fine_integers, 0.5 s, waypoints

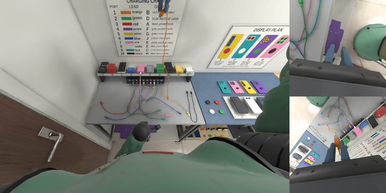R 632 -172 1427, 0 0 -100, 65 76 0, 15. L 336 -61 845, 28 -18 -94, -95 10 -30, 21. Base. Head -9 54. Camera 131 -15 1551, 57 -9 -82, -16 -99 0
63163,-17187,142685,10812,29472,-11,1489,33622,-6089,84501,-19893,22615,-4946,2100,0,0,0,-1636,9476

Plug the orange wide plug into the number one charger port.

64727,-15271,142639,10604,29512,-18,1,33568,-6137,84486,-19894,22618,-4949,2100,7,1,0,-1629,9474
